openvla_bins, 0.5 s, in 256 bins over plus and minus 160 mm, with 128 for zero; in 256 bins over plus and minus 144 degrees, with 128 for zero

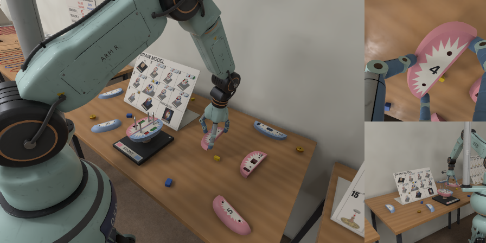R 120 50 835, -11 77 63, 79 45 -41, 99, tips 0 -23 147, 65 37 147, -65 37 147. Base. Camera 598, 4 -81 -58

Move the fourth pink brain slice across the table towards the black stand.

44 153 99 128 128 128 151 128 128 128 128 128 128 128 128 128 128 128 128
